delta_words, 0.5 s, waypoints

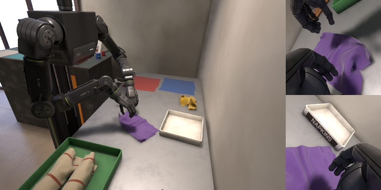R -68 492 699, 3 100 -1, 97 -4 -22, 34, tips 13 16 104, 18 63 105, 4 63 105, -11 64 102, -23 65 91. L -66 527 841, 1 100 -2, -31 2 95, 33, tips 13 -16 104, 18 -62 105, 3 -62 105, -10 -63 102, -23 -65 92. Base. Camera 1383, 1 48 88, 100 -3 0

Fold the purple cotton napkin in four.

R right 20 down 4 near 2 ccw 3 open 1t500499500i500500500m500500500r500500500l500500500 L left 8 down 34 near 11 cw 3 open 1t500501500i500500500m500500500r500500500l500500500 B500500500
